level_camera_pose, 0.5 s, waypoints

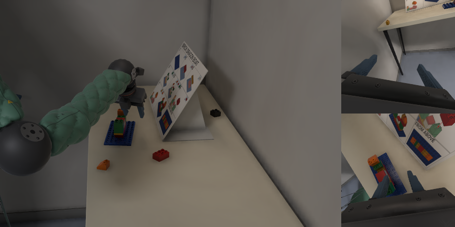R -112 590 1356, 14 86 48, 96 1 -29, 50. L -623 699 1630, 84 37 40, 22 44 -87, 110. Base. Camera 1471, 1 40 92, 100 -3 0
R472647589514586548596501471050 L344675657584537540522544413110 B500500500

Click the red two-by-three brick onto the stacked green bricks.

R494656551531589534573500432050 L344675658
